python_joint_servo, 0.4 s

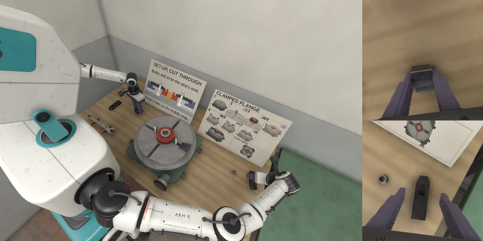R joints 76 64 -84 44 110 -65 -54, 566 -578 55, 36 20 -91, 48 -88 0, 68. L joints 89 40 -107 84 -89 73 40, 520 245 17, 0 0 -100, 6 100 0, 36. Torso joints 370. Base. Camera 59 -430 862, 53 36 -77, 61 -79 6
right.servo_j([1.320, 1.113, -1.460, 0.776, 1.922, -1.143, -0.946])
right.gripper.move(0.068)
left.servo_j([1.556, 0.702, -1.865, 1.464, -1.551, 1.270, 0.701])
left.gripper.move(0.036)
torso.move(0.370)
base.move(0.000, 0.000, 0.000)

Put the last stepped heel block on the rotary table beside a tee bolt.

right.servo_j([1.320, 1.116, -1.460, 0.779, 1.922, -1.142, -0.946])
left.servo_j([1.598, 0.715, -1.846, 1.496, -1.533, 1.318, 0.706])
left.gripper.move(0.000)
